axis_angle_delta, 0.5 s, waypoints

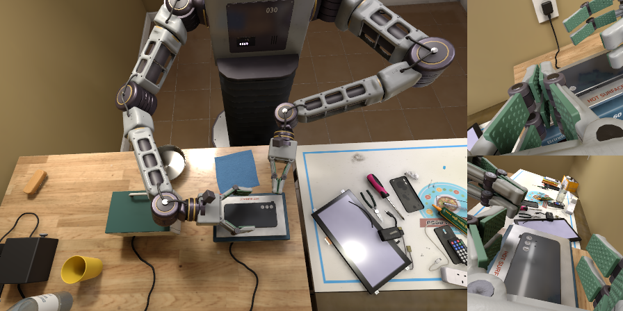R 706 -66 146, -1 96 -28, 100 1 0, 93. L 642 24 139, 96 -20 -21, -20 -98 -1, 1. Camera 830 -78 822, -40 -4 -91, 3 100 -5

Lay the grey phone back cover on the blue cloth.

right position: 0.2 4.3 -3.2; rotation: 0.21 0.14 -0.97 0.5; gripper: 9.3
left position: 1.1 -0.7 -2.3; rotation: 0.25 0.97 0.06 0.1; gripper: 0.0
